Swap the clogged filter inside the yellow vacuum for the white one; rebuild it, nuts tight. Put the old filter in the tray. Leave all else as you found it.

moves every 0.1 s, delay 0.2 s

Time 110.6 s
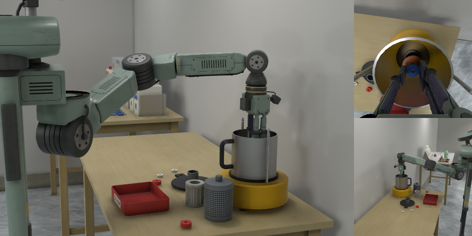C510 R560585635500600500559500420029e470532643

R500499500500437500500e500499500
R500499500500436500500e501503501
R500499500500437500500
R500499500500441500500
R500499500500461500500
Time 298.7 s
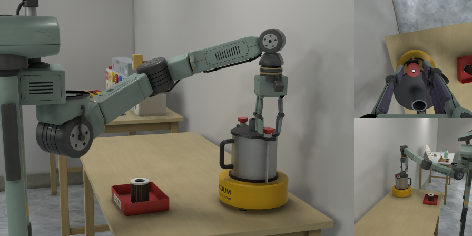C510 R567569614500600500401500487044e483535635

R500500500500500500463
hold
hold
hold
hold
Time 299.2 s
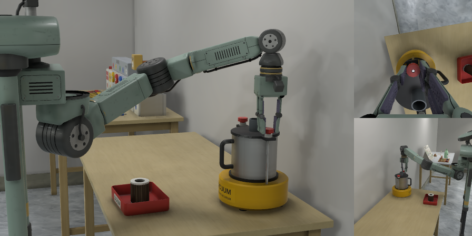C510 R567569614500600500401500487030e483535635

hold
hold
R501500500500505500500
R501500501500510500500
R500499501500512500500
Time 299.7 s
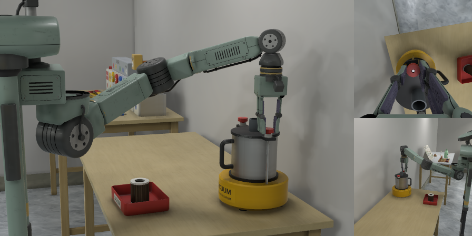C510 R567569614500600500401500487029e483535635

R500499501500512499500
R500499501500510499500
R501499501500507500500
R501500501501505500500
R501500502501505500500
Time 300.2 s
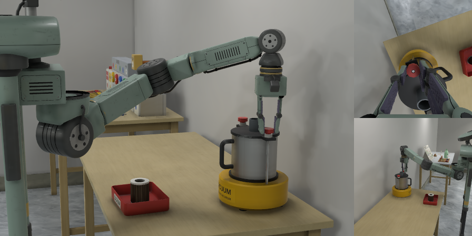C510 R567569614500600500400500504029e483536636

R501499502500505500500
R501499502500505500500
R501499502500505499500
R501499502501505499500
R501500502501505500500
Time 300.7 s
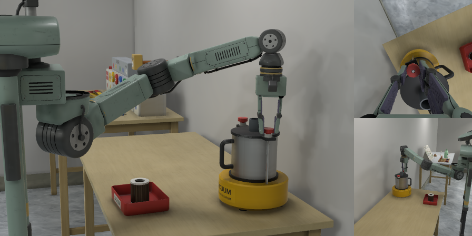C510 R567569614500600499401500511029e484536635

R501500502501505500500
R501500502501505500500
R501499502501505499500
R501499502500505499500
R501499502500505500500
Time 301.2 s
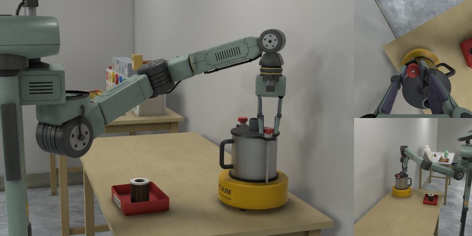C510 R566569613500600500402500519029e484536635

R501500502501505500500
R501500502501505499500
R501500502501505499500
R501500502500505500500
R501500502500505500500
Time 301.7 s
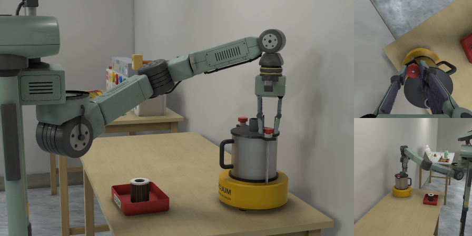C510 R566569613500600500403500525029e484537636

R500500500500499500500
hold
hold
hold
hold
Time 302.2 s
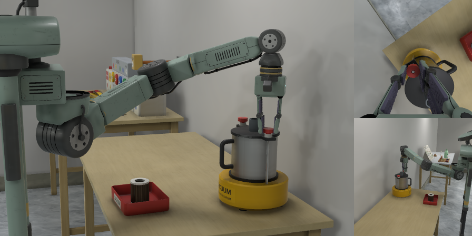C510 R566569613500600499404500528028e484537636

R500500501500499500515
hold
hold
hold
hold
hold
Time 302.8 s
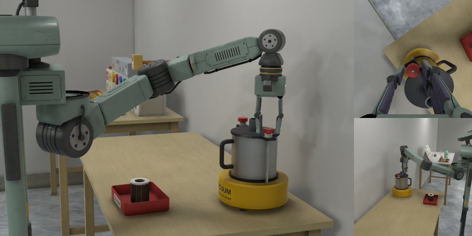C510 R566569614500600499404500527044e484537636

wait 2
R500494500501500500500
R500487500
R500478499501500499500
R499473499500500499536
R492470497
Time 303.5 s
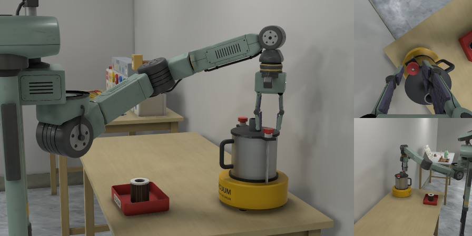C510 R566566614500600500404500527044e484535635

R482472495
R469480490
R459490487
R454498486
R451500485500500501500
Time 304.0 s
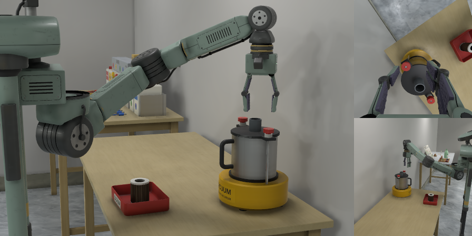C510 R557553610501600500404501527068e480529635

R452501485
R457500486
R469501490
R481501494
R491501497
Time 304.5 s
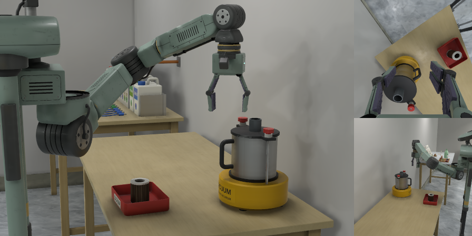C510 R534553603501600501404501527080e463528645

hold
hold
hold
hold
hold
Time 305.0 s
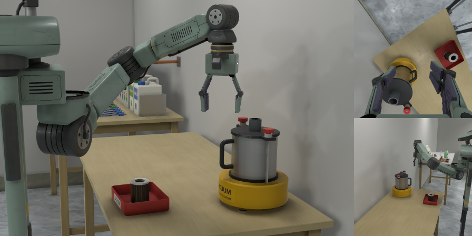C510 R531553602500600500404500527080e461528646

hold
hold
hold
hold
hold
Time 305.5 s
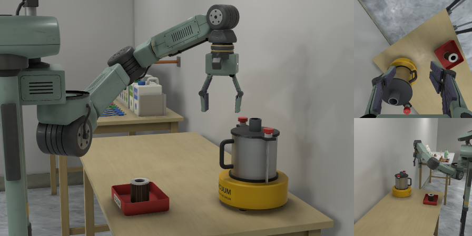C510 R531553602500600500404500527080e461528646

hold
hold
hold
hold
hold
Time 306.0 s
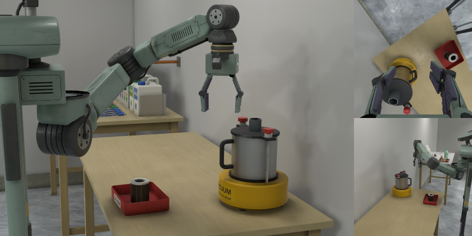C510 R531553602500600500404500527080e461528646

done
